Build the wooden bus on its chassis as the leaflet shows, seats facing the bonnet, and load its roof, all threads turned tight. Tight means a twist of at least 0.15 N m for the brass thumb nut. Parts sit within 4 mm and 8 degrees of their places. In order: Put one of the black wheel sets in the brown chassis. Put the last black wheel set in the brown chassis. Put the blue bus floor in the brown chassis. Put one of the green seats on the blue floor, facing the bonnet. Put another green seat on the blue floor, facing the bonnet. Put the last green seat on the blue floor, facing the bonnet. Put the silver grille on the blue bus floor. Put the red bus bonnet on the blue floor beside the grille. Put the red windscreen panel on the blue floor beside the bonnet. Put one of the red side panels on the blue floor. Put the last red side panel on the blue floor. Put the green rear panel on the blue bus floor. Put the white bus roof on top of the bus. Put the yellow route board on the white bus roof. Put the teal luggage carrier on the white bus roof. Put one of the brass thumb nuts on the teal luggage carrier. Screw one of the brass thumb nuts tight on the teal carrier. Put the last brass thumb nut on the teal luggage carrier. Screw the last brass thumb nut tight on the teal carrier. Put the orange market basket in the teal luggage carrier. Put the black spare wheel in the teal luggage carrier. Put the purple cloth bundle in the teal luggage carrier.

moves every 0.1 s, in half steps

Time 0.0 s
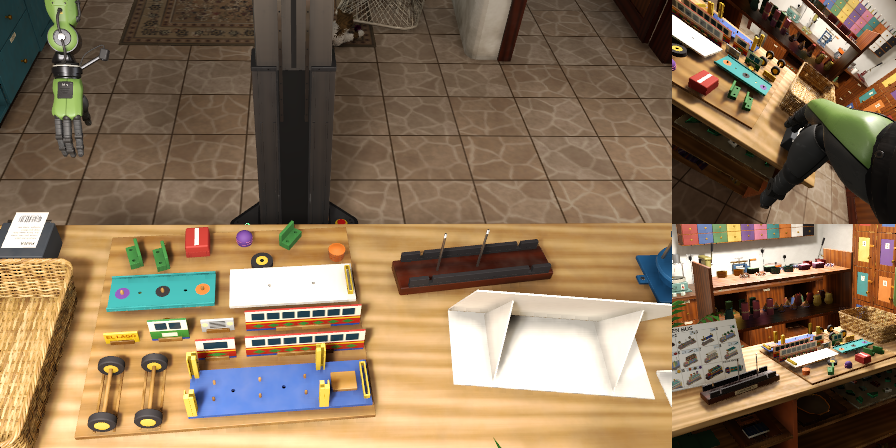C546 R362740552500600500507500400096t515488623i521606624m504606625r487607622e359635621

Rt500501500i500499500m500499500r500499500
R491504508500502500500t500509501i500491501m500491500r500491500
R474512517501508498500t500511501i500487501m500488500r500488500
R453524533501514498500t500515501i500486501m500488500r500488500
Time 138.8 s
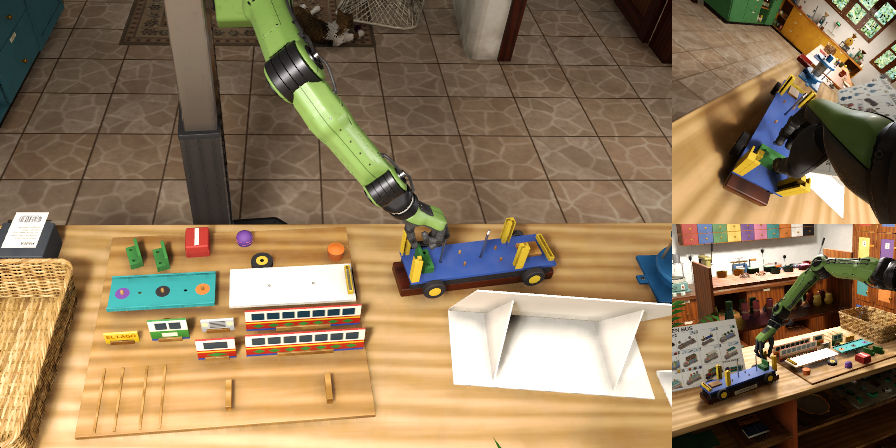C546 R563760493502600499599498517021t515530624i524564626m506568625r490540566e491659505

R500462503m501497500e500460500
R497480500m500495500e498478499
hold
hold
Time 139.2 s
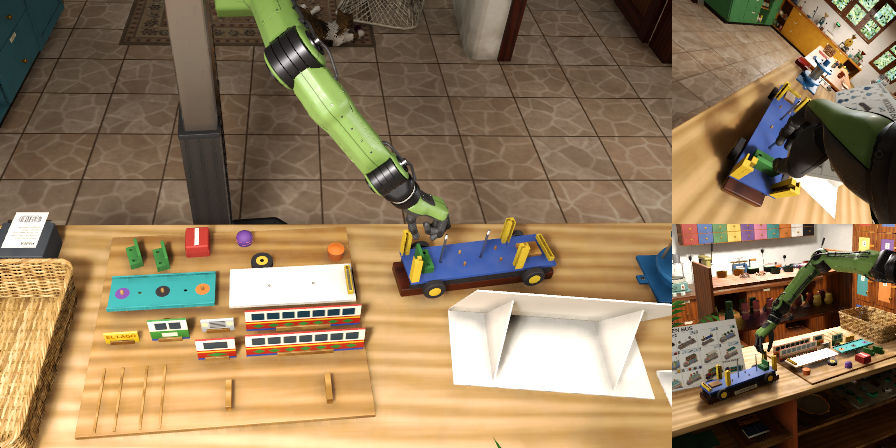C546 R563754494502600498599498517019t515530624i524564626m506565626r490540566e491654505

hold
hold
R503490500504498501500t500498500i500502500m500501500
R504478498511492502500t500489500i500510500m500510500
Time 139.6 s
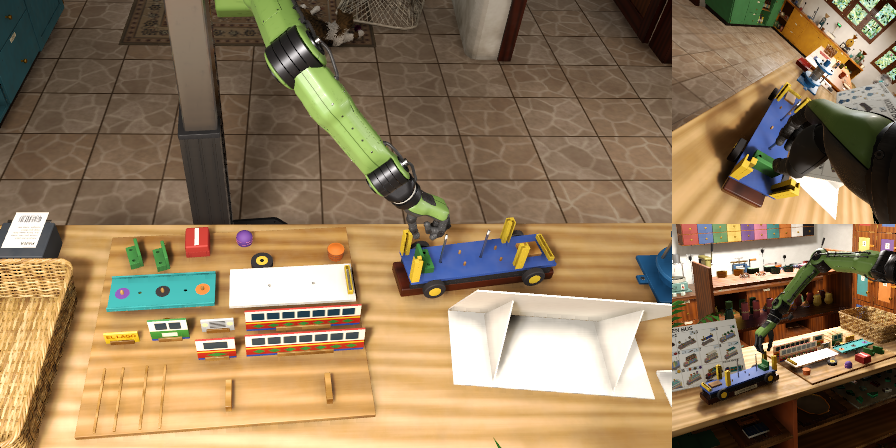C546 R563753494502600499598499518020t515530624i524564626m506565626r490540566e491654505

R508462499513480503500t500481500i500518500m500518500
R513450506510470504500t500476500i500523500m500523500
R521442516503458503500m500517499
R524440524497450500500i500509499m500509499
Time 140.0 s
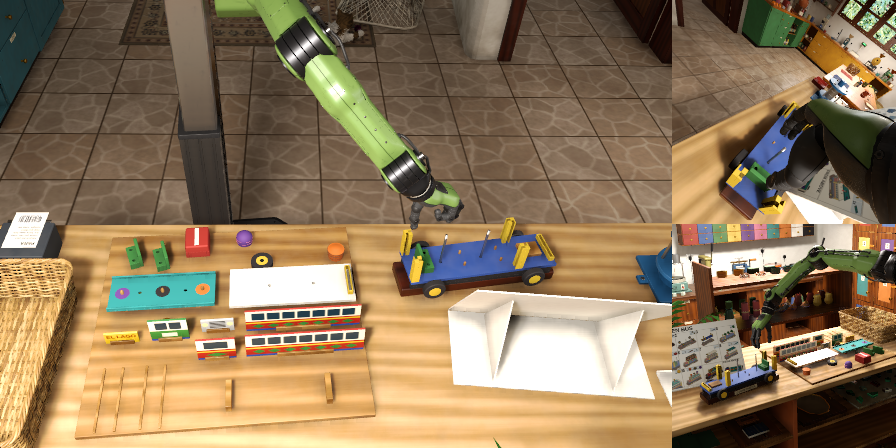C546 R566742496499600505591499542069t514505625i524588626m506589626r490540566e496650507

R526436528496446499500
R523434528496446499500
R520432531497446497500
R518430534498446499500
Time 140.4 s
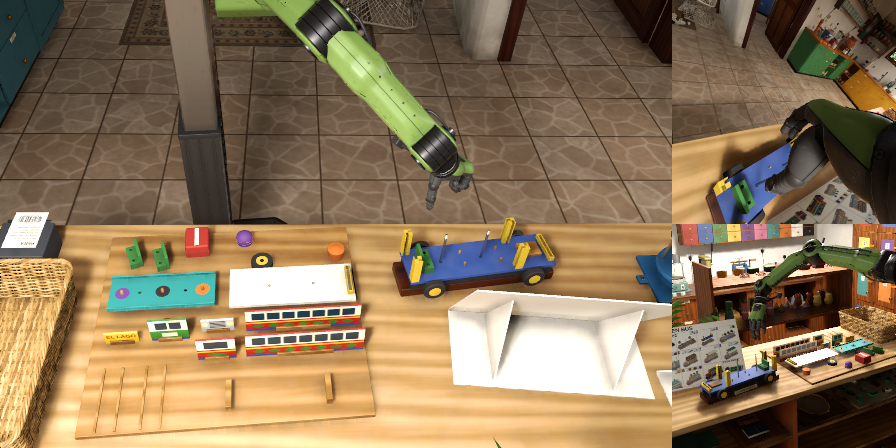C546 R571728502499600502567499574072t514503625i524590625m506590625r490540566e505642511

R516426533498446499500
R515424534498446499500
R512424537498446499500
R511424539500446500500
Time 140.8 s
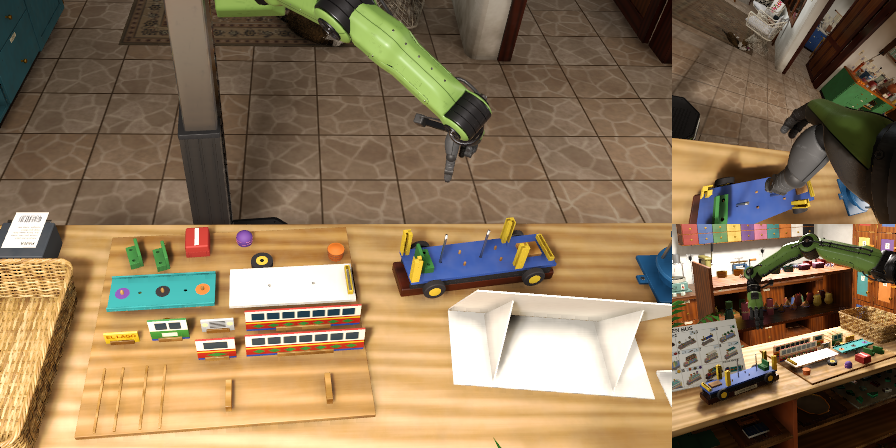C546 R574714508500600500537500593072t514503625i524590625m506590625r490540566e513635517

R510422538500446500500
R510420538500446500500
R510420540500446500500
R508420542500446500500
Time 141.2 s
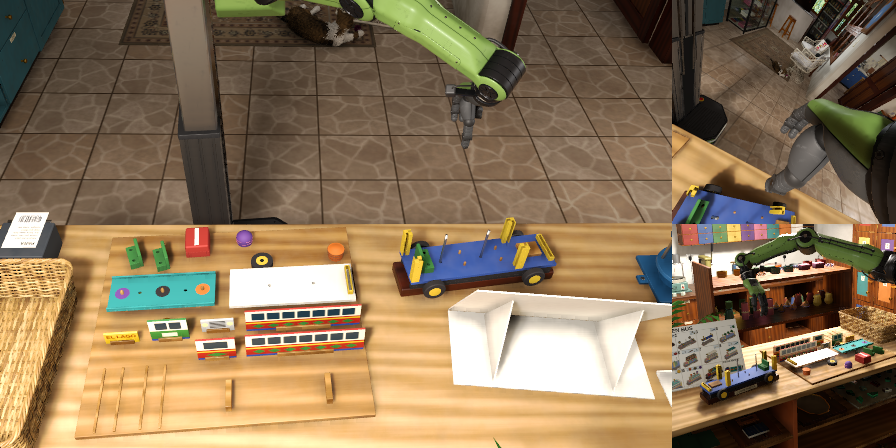C546 R577695517500600500493500600072t514503625i524590625m506590625r490540566e522629525

R508418542502446501500
R508420542502448501500
R507436535503458500500
R502456525503470500500
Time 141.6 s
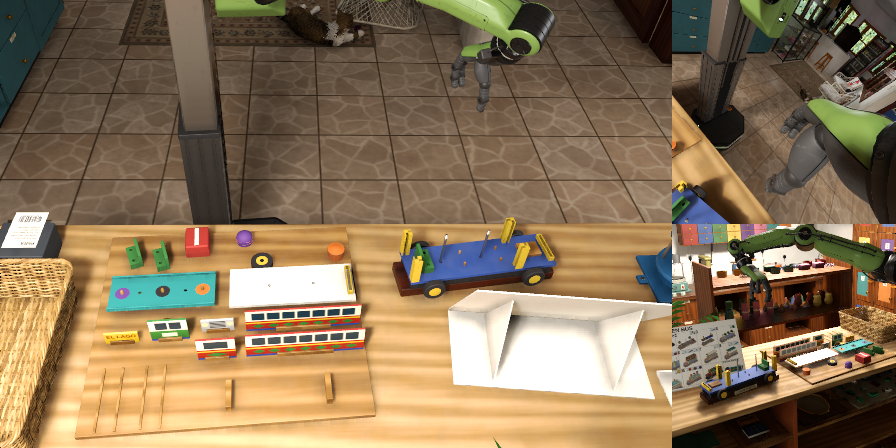C546 R579680525501600501460499592072t514503625i524590625m506590625r490540566e529624535

R499476513502484501500
hold
hold
hold
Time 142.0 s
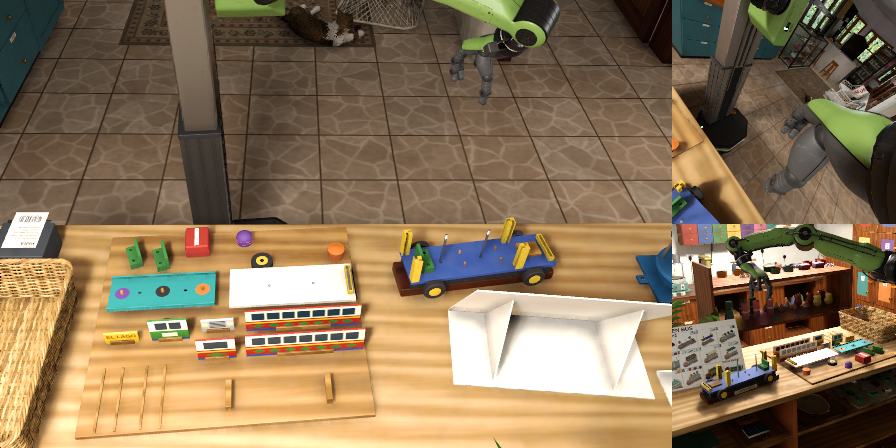C546 R578678526500600502456498590072t514503625i524590625m506590625r490540566e531623537

hold
hold
B498500500
B494500499
B487500499
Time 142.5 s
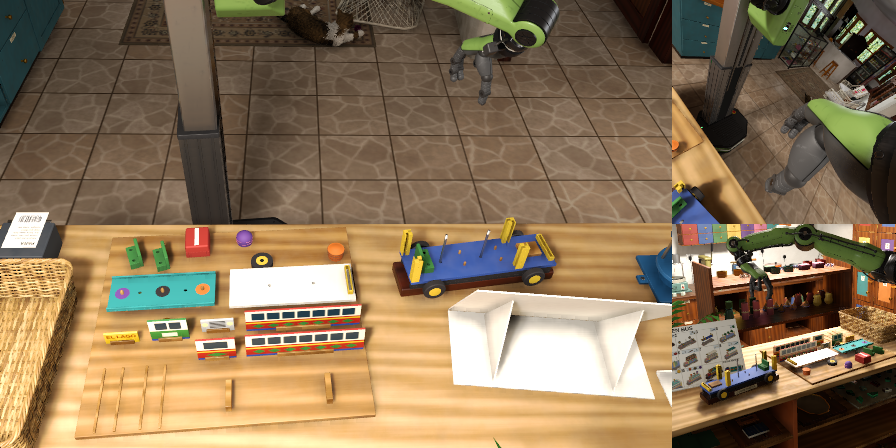C546 R578678526499600502456498590072t514503625i524590625m506590625r490540566e530623537

B479500497
B472500496
B465500494
B459501493
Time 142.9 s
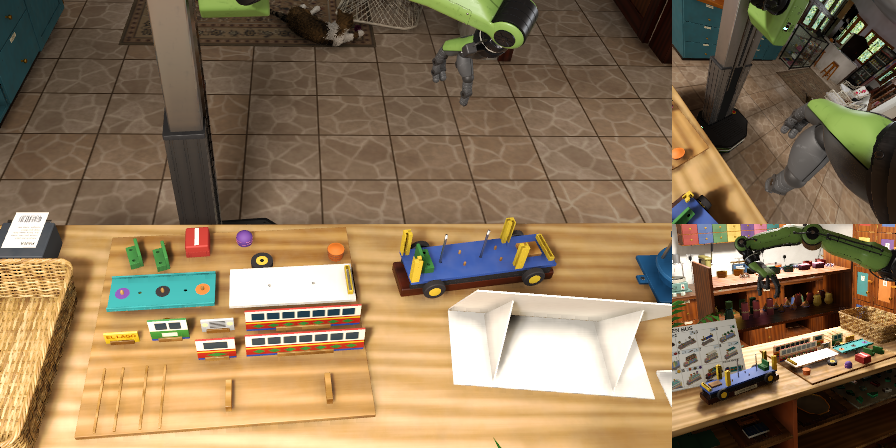C546 R569678525499600502456498590072t514503625i524590625m506590625r490540566e519623535

B453501493
B448501495
B442500497
B438500496
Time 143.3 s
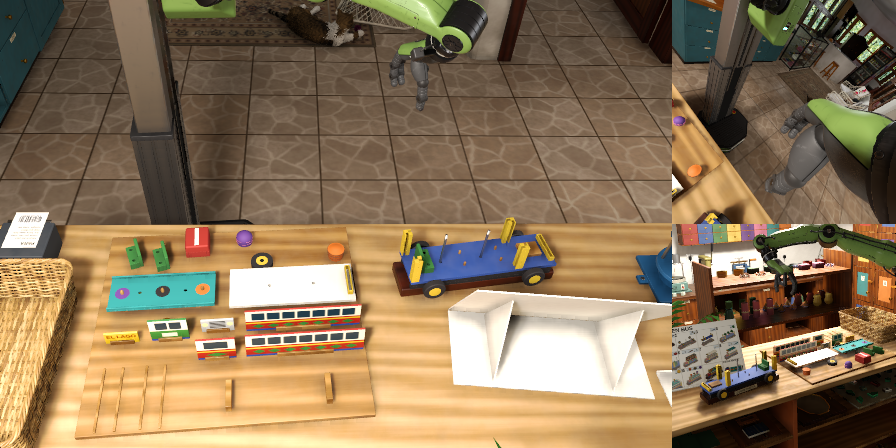C546 R547678520500600502457498590072t514503625i524590625m506590625r490540566e496623531

B434501495
B431501493
B428501495
B427500496
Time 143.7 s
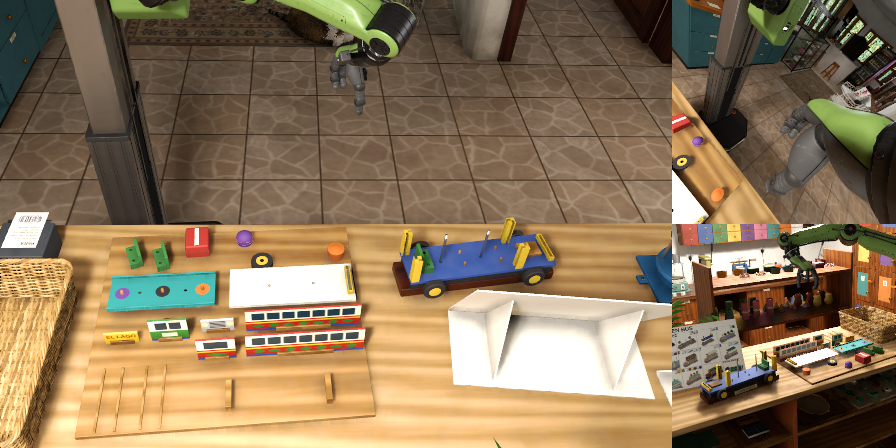C546 R513678513500600502459498591072t514503625i524590625m506590625r490540566e465623526

B426500496
B426501495
B426501493
B427501495
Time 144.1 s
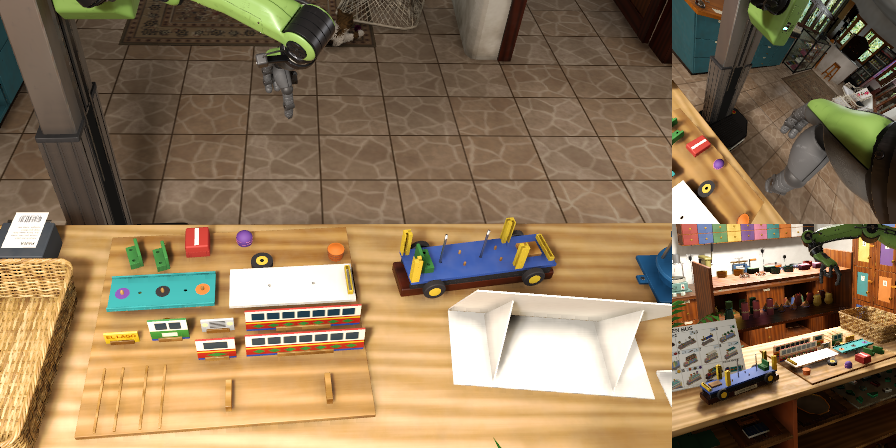C546 R479678508500600502460498592072t514503625i524590625m506590625r490540566e433623521

B429500496
B431500496
B435500496
B439500495
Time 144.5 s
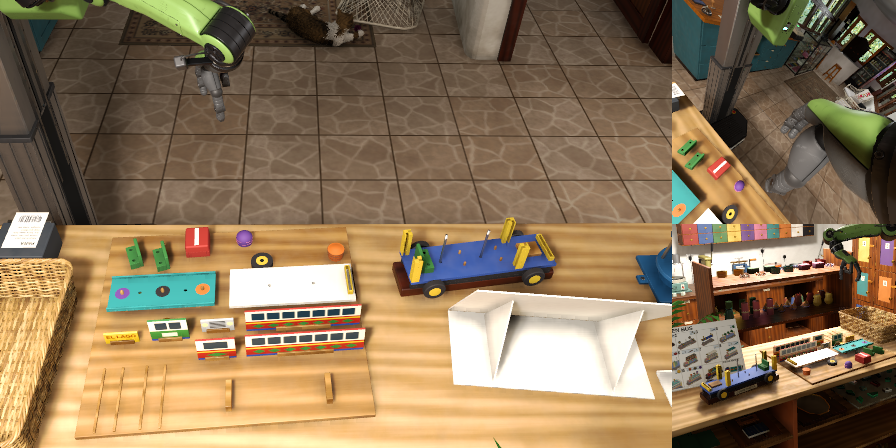C546 R449678504500600502461498592072t514503625i524590625m506590625r490540566e402623518

B443500495
B448500495
B454500496
B460500497
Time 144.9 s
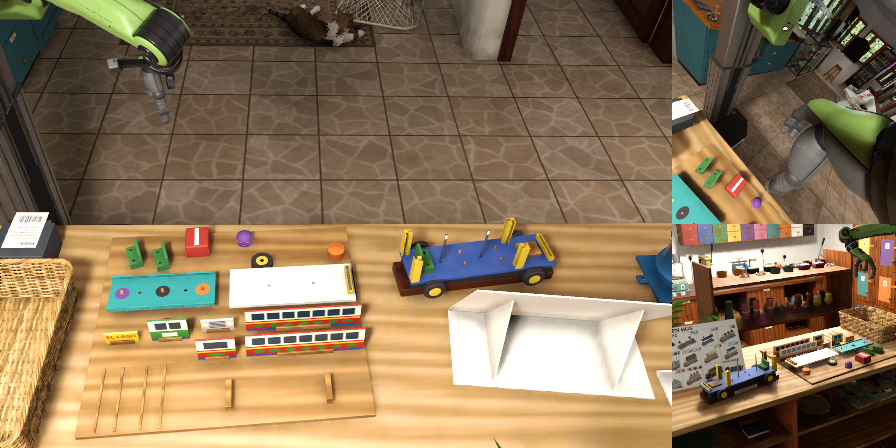C546 R425678501500600502463498593072t514503625i524590625m506590625r490540566e379623515

B466500497
B473500498
B480500498
B487500499
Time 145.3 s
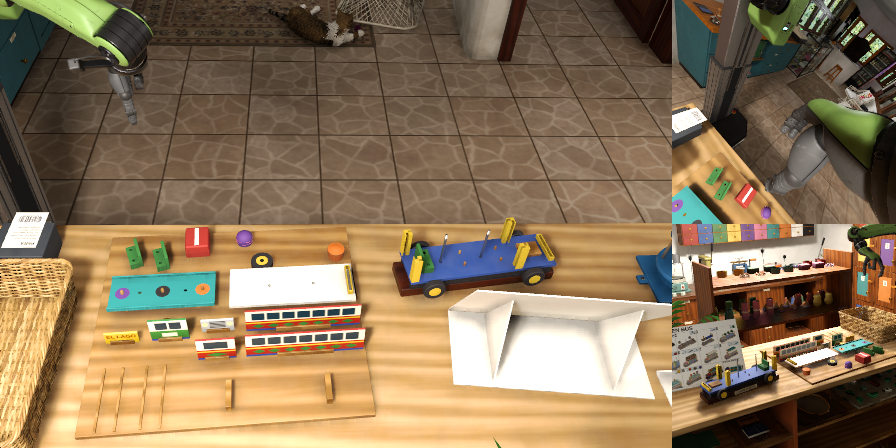C546 R413678500500600502463498593072t514503625i524590625m506590625r490540566e366623514

hold
hold
hold
hold
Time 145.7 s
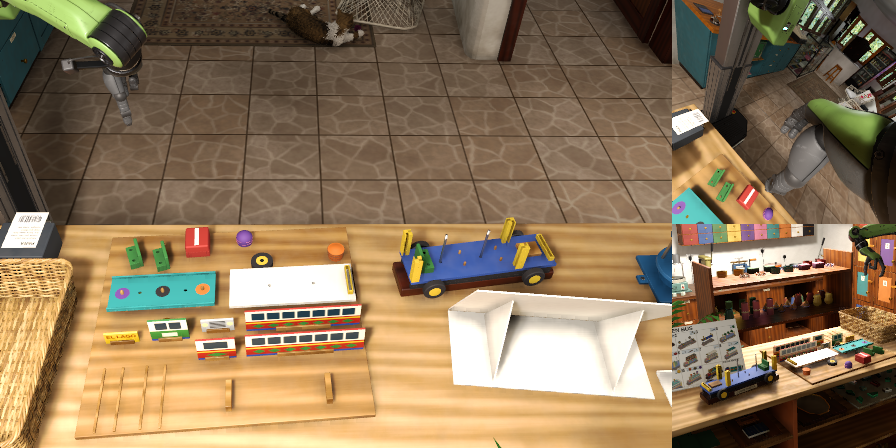C546 R411678499500600502463498593072t514503625i524590625m506590625r490540566e364623514

hold
hold
R499500502
R502506501
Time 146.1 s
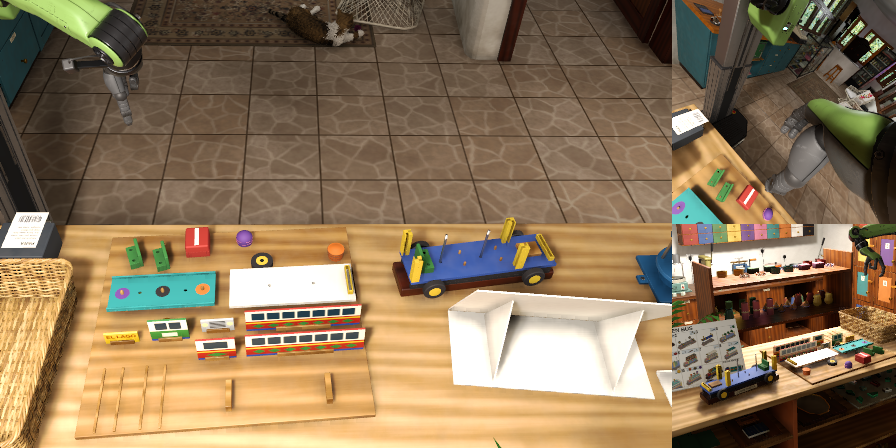C546 R411678499500600502463498593072t514503625i524590625m506590625r490540566e365623514

R502512501e500514500
R500520500e500524500
R498526499e500530500
R500532500e500532500
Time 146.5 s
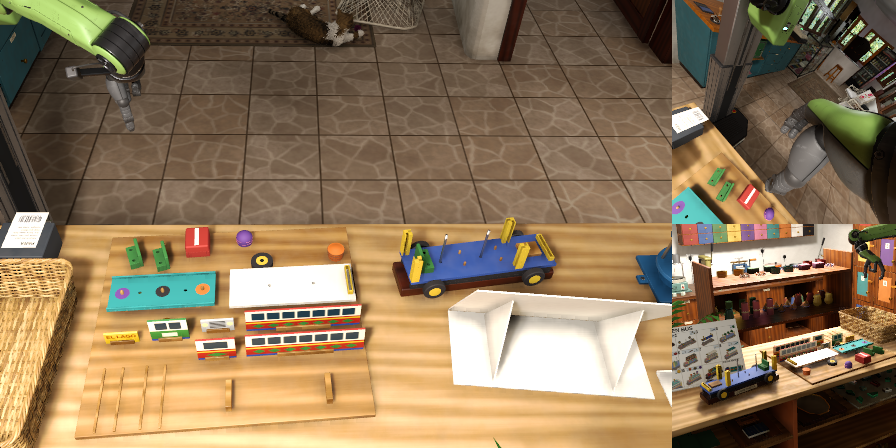C546 R411682499500600502463498593072t514503625i524590625m506590625r490540566e365628514

R500540500e500540500
R500546500e498544499
R500550500e498546499
R500552500e500546497
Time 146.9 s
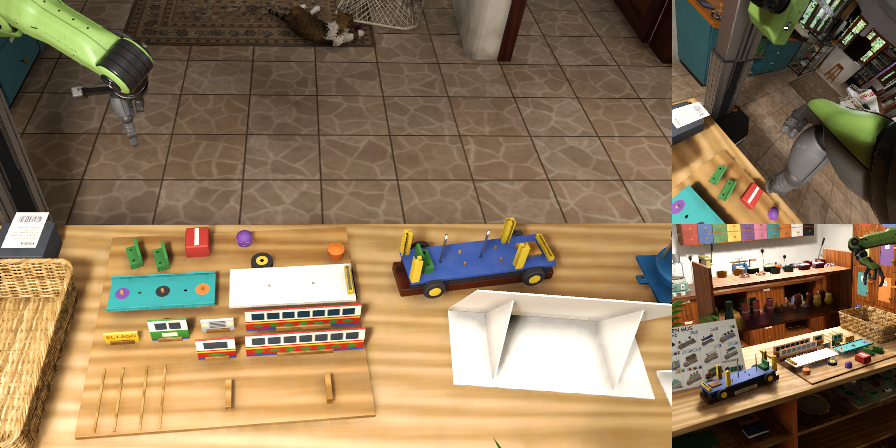C546 R411692499500600502463498593072t514503625i524590625m506590625r490540566e365637514

R500548500e500544500
R499542502e500542500
R499542502e498542499
R500540500e500542500
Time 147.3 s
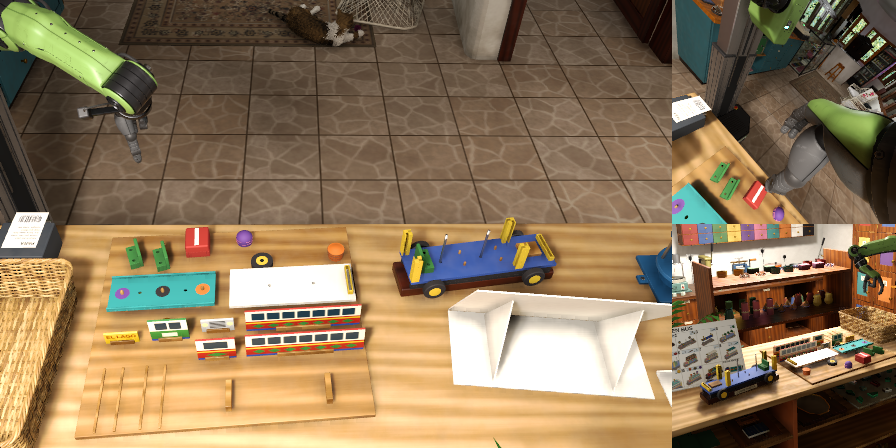C546 R411702499500600502463498593072t514503625i524590625m506590625r490540566e365646514

R500540500e500542500
R500542500e500542500
R499540502e500540500
R499538502e500540500
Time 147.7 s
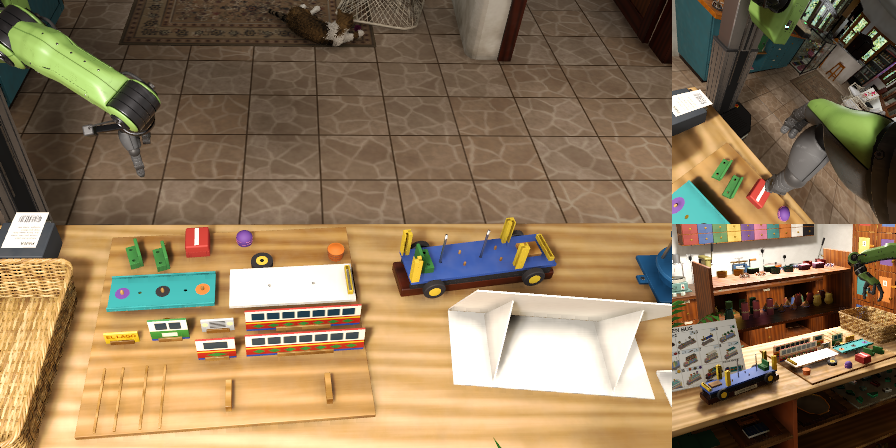C546 R411711499500600502463498593072t514503625i524590625m506590625r490540566e365655514

R499542502e500542500
R500542500e500542500
R500540500e500540500
R500540500e500540500
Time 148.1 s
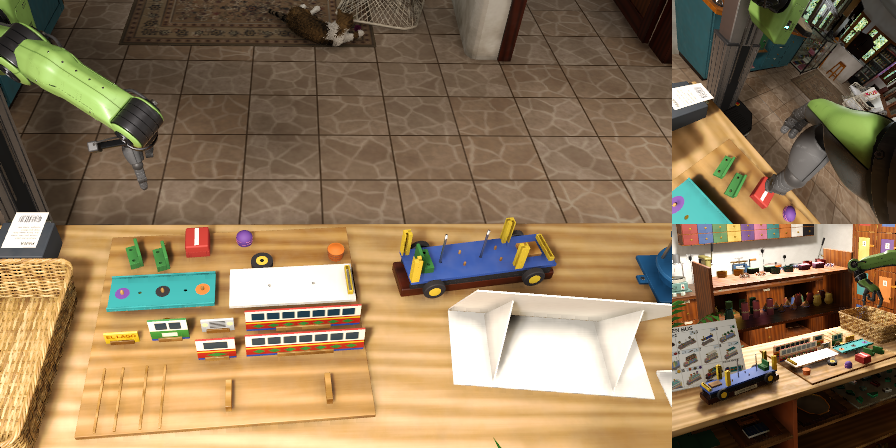C546 R411719499500600502463498593072t514503625i524590625m506590625r490540566e365663514

R499540502e500540500
R499540502e500540500
R500538500e500540500
R500540500e500540500
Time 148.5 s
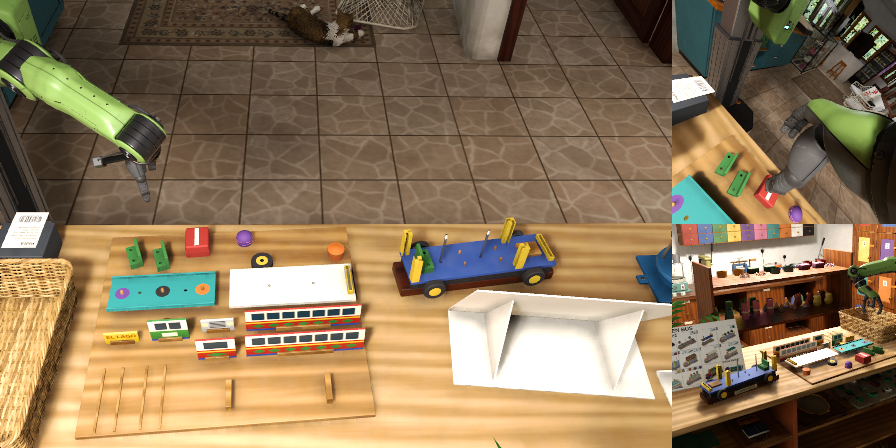C546 R411728499500600502463498593072t514503625i524590625m506590625r490540566e365672514

R500536500e500538500
R499536502e500538500
R500536503e500540500
R502542501e500544500
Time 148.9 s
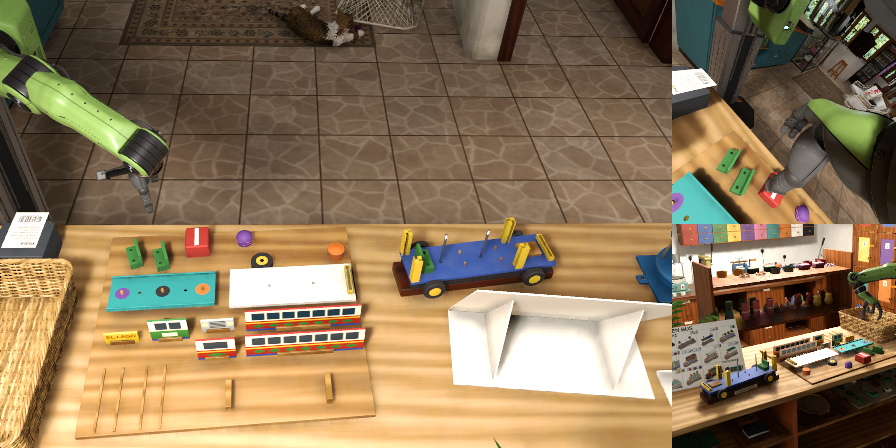C546 R411735499500600502463498593072t514503625i524590625m506590625r490540566e365680514

R500544500e500544500
R500546500e500544500
R500546500e500544500
R499544502e500542500
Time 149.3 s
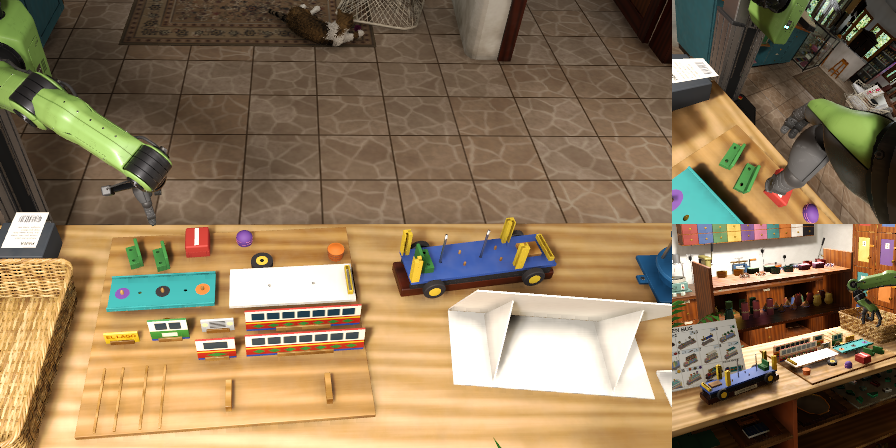C546 R411746499500600502463498593072t514503625i524590625m506590625r490540566e365690514

R499538502e500540500
R500540500e500542500
R500540500e500542500
R500542500e500542500
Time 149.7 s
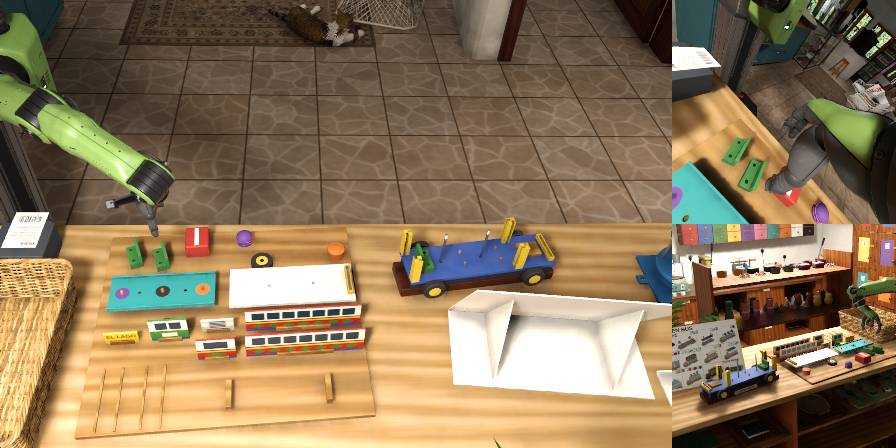C546 R411754499500600502463498593072t514503625i524590625m506590625r490540566e365699514

R500540500e500540500
R499538502e500540500
R499540502e500542500
R500542500e500544500
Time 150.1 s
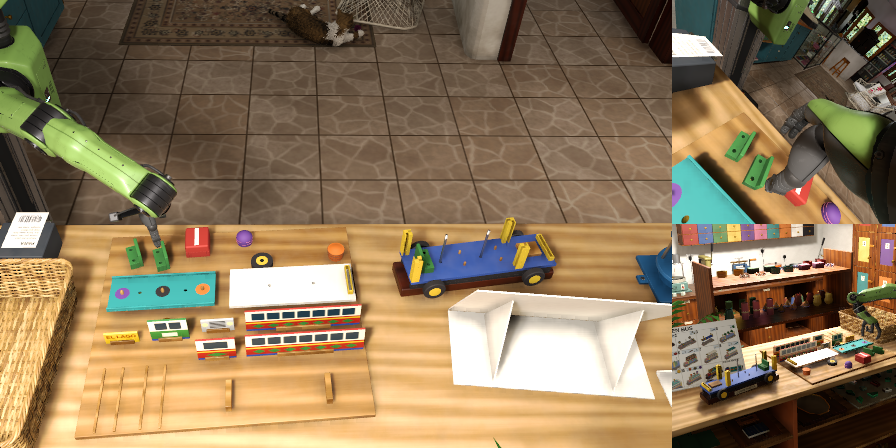C546 R411763499500600502463498593072t514503625i524590625m506590625r490540566e365707514

R500540500e500542500
R500534500e500540500
R499528502e499536502
R500520503e499526502
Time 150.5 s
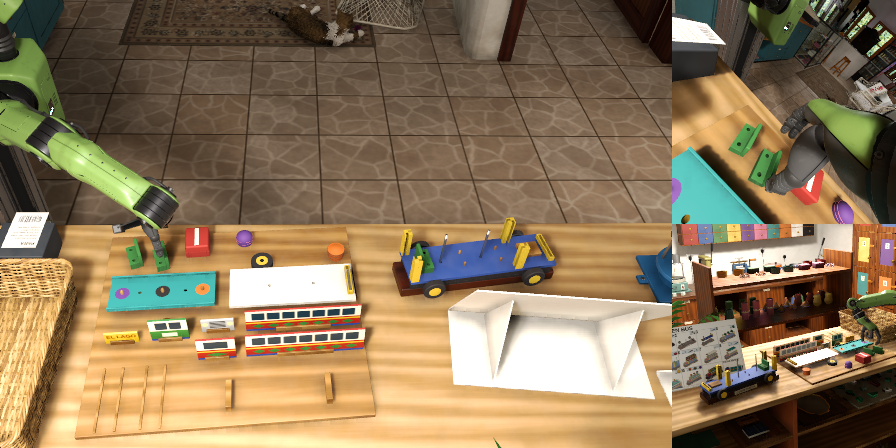C546 R411771499500600502463498593072t514503625i524590625m506590625r490540566e365716514

R502512501e500514500
R500506500
hold
hold
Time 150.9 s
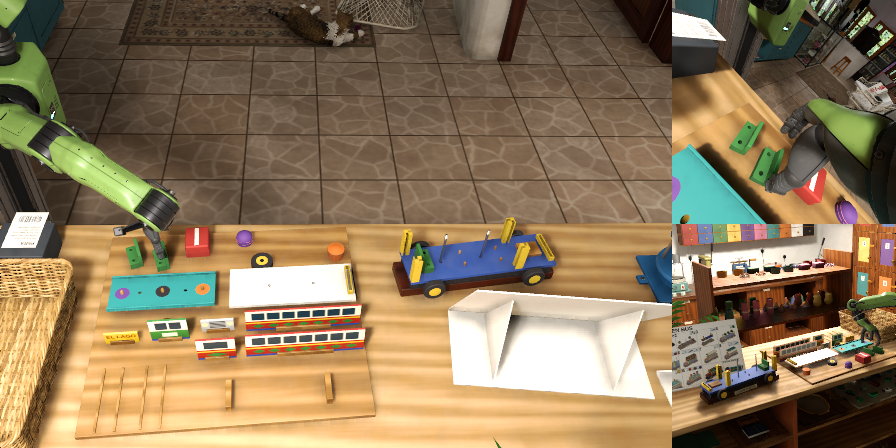C546 R411772499500600502463498593072t514503625i524590625m506590625r490540566e365718514

hold
R500526497
R501550496498502499500
R501554496
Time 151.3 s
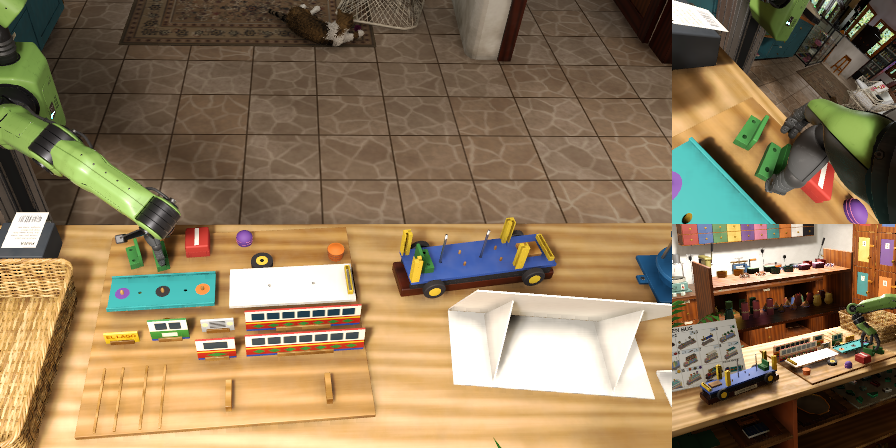C546 R411779499500600501464499593072t514503625i524590625m506590625r490540566e365719513

R501542498
R500536500
R499534502
R500522500500500500500
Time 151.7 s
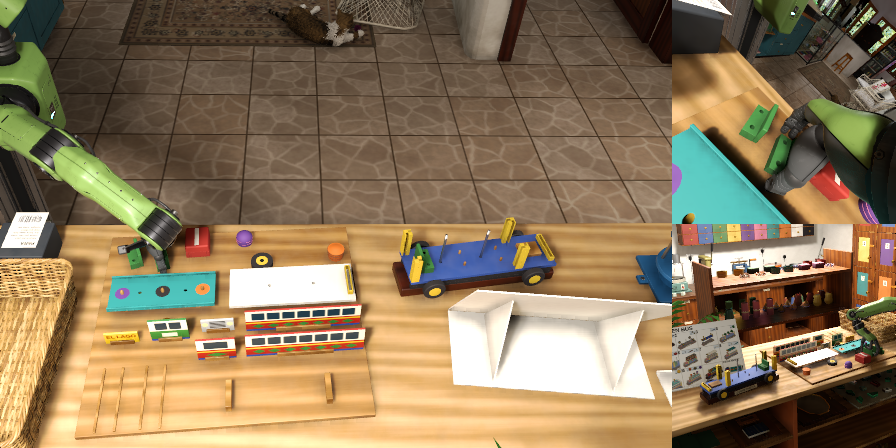C546 R411786499500600501464499593072t514503625i524590625m506590625r490540566e365722512

hold
hold
Rt501504500i500494500m500496500
Rm500495500
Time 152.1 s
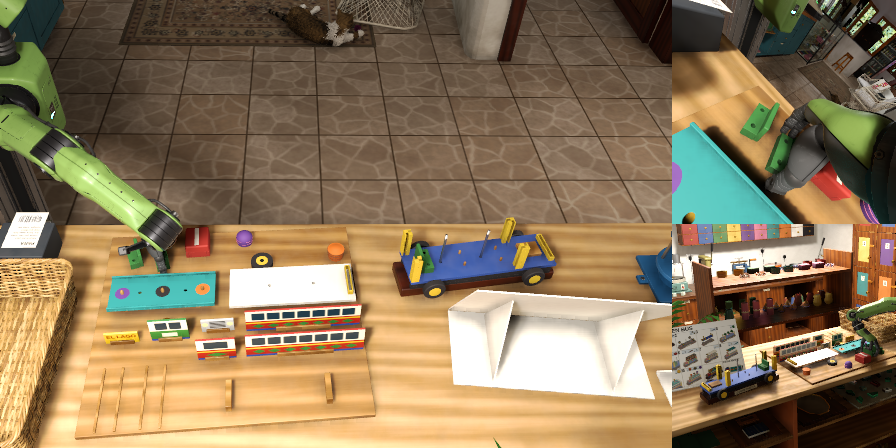C546 R411787498501600501464500593068t515505625i524587625m506588625r490540566e365722512

R500500500500500500500t500504500i500494500m500495500
Rt500504500i500494500m500495500
Rt500504500i500494500m500495500
Rt500504500i500495500m500495500
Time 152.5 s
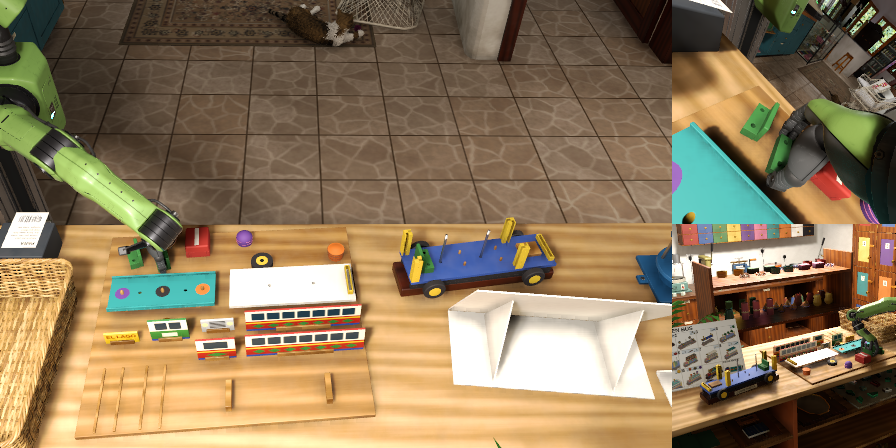C546 R411787498501600501464500593057t515509625i524580625m506582625r490540566e365722512

Rt500504500i500495500m500495500
Rt500499500i500500501m500495500
Rt500502500i500499500m500499500
Rt500509500i499497500m500498500r500501498
Rt501516499i499494499m500496499r500500497
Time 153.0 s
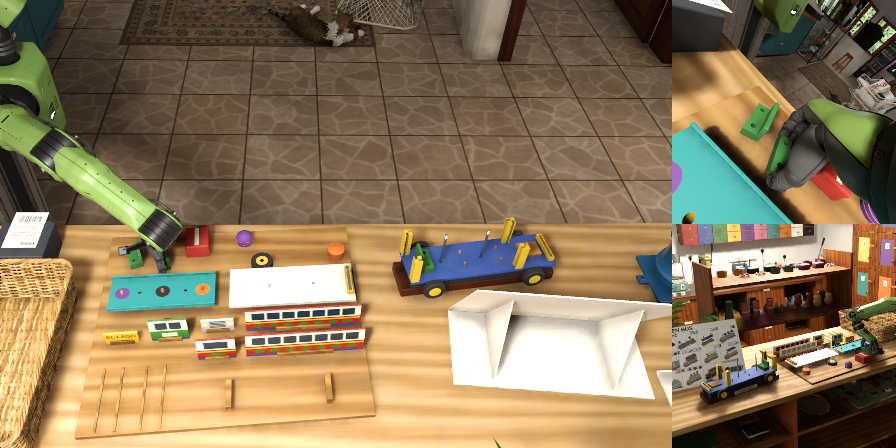C546 R411787498501600501464500593055t515509625i524579625m506580625r490540566e365722512

Rt501516498i499493499m500494498
Rt501516498i500492499m500492498r500500497
Ri500491499r500500497
hold
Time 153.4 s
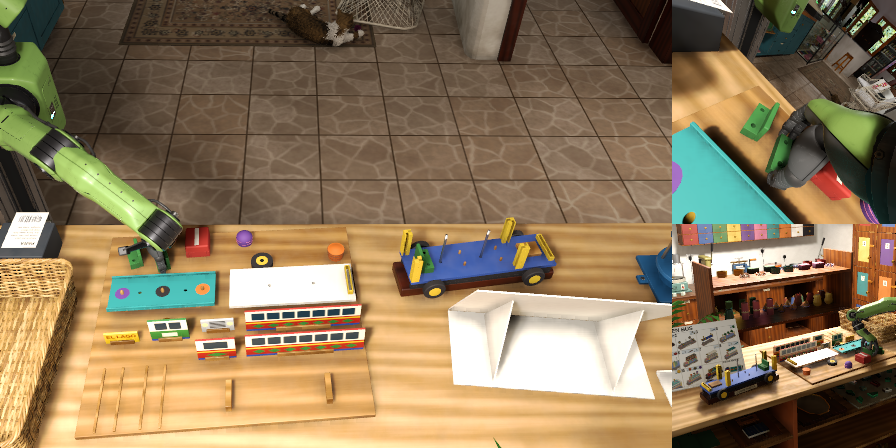C546 R411787498501600501464500593053t515511624i524579625m507580625r490540562e365722512

Rr500501497
hold
hold
R500498500r500501497
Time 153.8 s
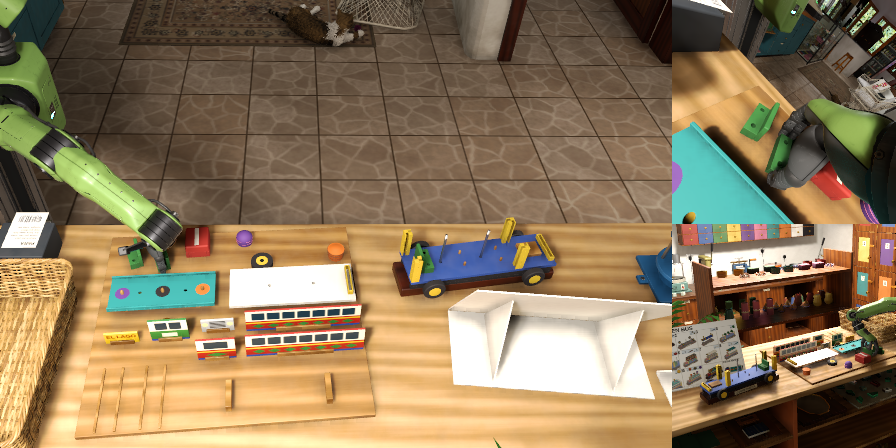C546 R411787498501600501464500593053t515511624i524579625m507580625r490541559e365722512

R500490500e502492501
R502482501e502484501
R502476501e502476501
R500470500e500470500
